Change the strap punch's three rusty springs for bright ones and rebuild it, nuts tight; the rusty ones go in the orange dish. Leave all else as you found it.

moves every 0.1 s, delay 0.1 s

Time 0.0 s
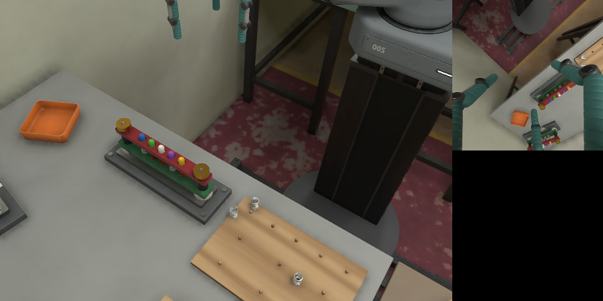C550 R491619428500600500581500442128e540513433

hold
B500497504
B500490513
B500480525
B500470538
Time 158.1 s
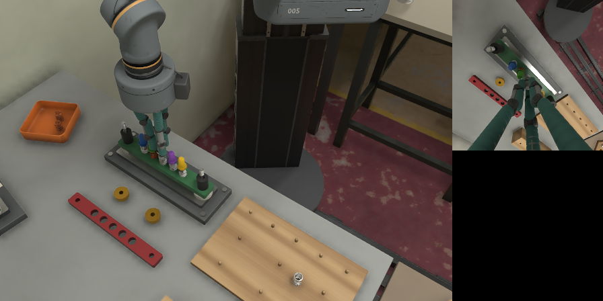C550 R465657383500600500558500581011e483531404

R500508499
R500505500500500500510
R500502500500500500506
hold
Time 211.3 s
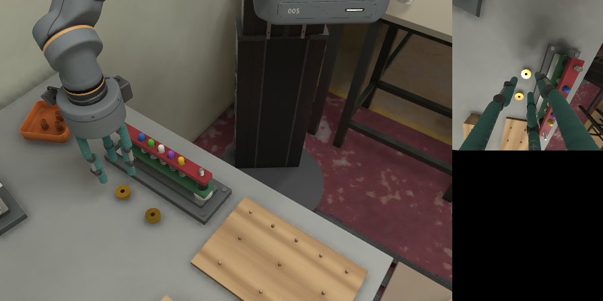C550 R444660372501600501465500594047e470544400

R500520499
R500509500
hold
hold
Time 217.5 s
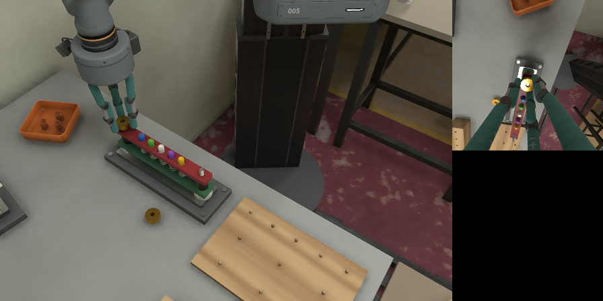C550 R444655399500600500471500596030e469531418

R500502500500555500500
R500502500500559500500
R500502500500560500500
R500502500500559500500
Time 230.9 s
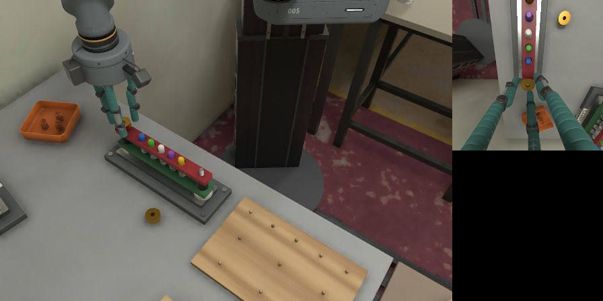C550 R444656399500600500525500403040e476534413

R500500500499441500500
R500500500499441500500
R500500500500442500500
R499500500500442500500
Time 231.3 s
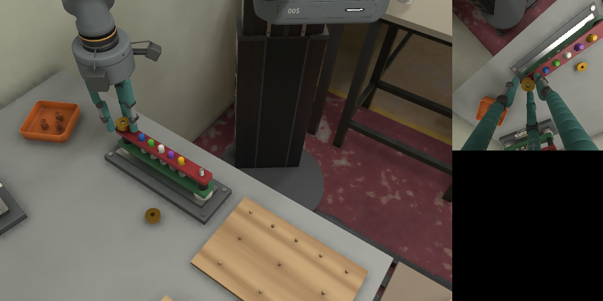C550 R444656399500600500586500449040e474533414

R500500500500441500500
R500500500500440500500
R500500500500441500500
R500500500500441499500
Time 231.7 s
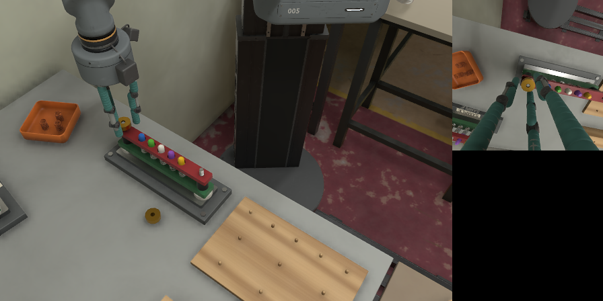C550 R444656399500600500589500545040e472532415

R500500501500441499500
R500500501499441500500
R500500500499441500500
R500500500500447500500
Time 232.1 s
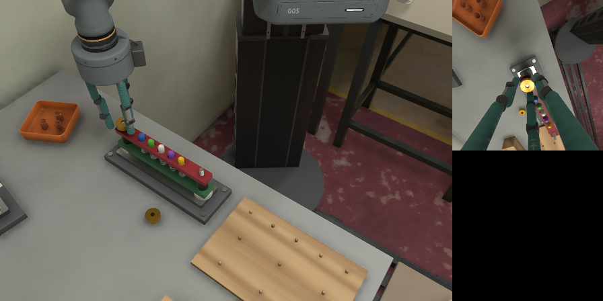C550 R444656399500600500531500595040e470532416

R500500500500457500500
R500500500500471500481
R500500500500485500500
hold
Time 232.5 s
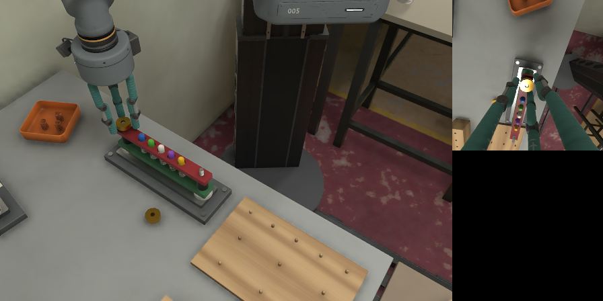C550 R444656399500600500464500593036e469531417

hold
R500500500500500500500
hold
hold
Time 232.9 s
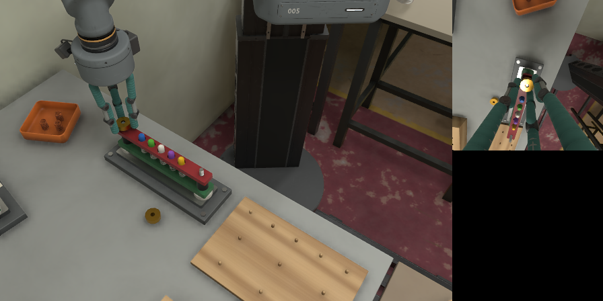C550 R444656399500600500462500593031e469531417

hold
hold
R500500501500515500500
R500500501500532500500
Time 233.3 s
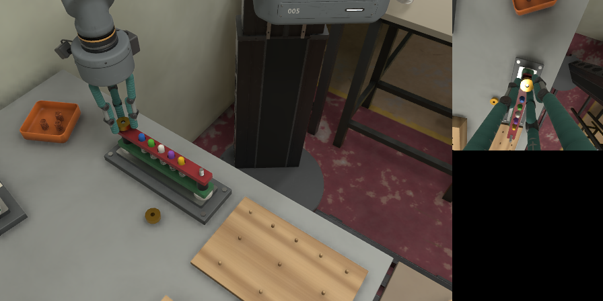C550 R444656399500600500462500593030e469531417

R500500501500545500500
R500500501500554500500
R500500500500558500500
R499500500501559500500
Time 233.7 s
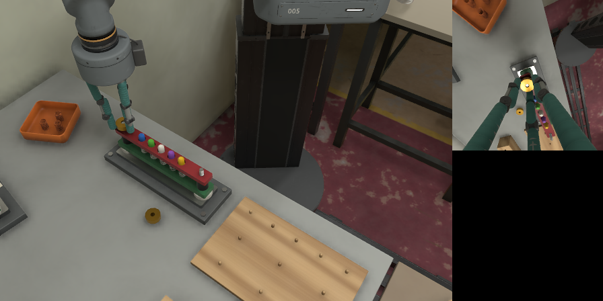C550 R444656399500600500536500593030e470531417

R499500501501559500500
R499500501500559500500
R499500501500559500500
R499500501500559500500
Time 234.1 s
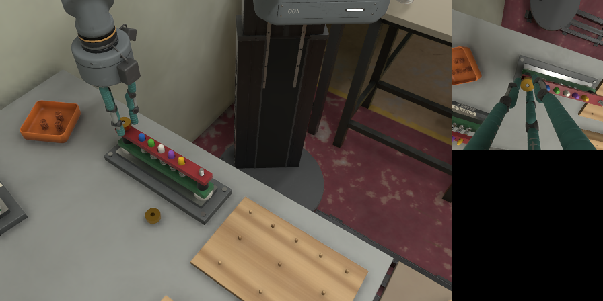C550 R444656399500600500595500530030e471532415

R499500501501559500500
R499500501501559500500
R499500501500559500500
R499500502501559500500
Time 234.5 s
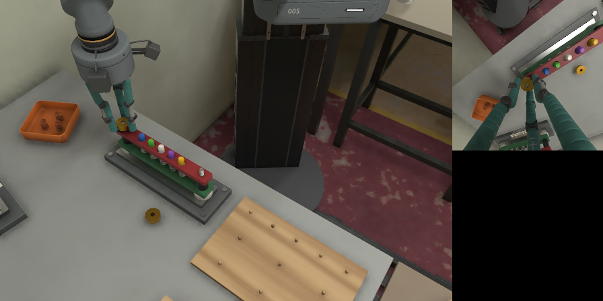C550 R444656399500600500583499445030e473533414

R499500502501559500500
R499500501501559500500
R500500501501559500500
R500500501501558500500
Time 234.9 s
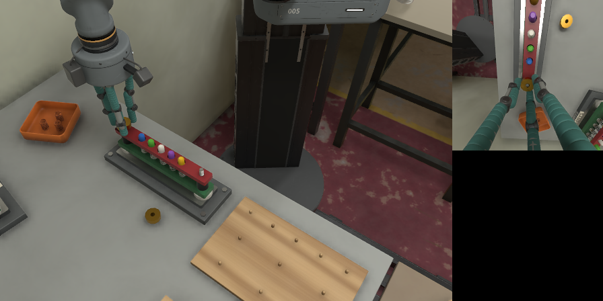C550 R444656399500600500509500400029e475534414

R500500501501558500500
R500500501501559500500
R500500501500560499500
R500500501500559499500
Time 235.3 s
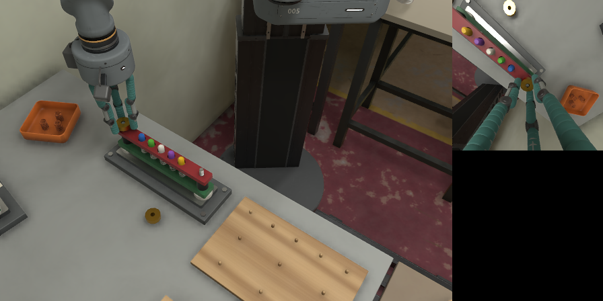C550 R444656399500600500436500423029e477535413

R500500501501559499500
R500500501501559499500
R500500501500559500500
R500500501501559500500
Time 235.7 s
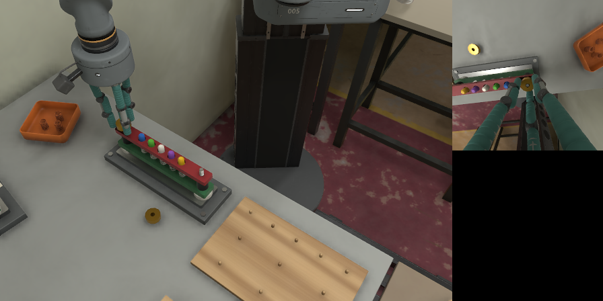C550 R444656399500600500401500513029e479537413

R500500501501558500500
R500500501501557499500
R500500501501549499500
R500500501501538499500
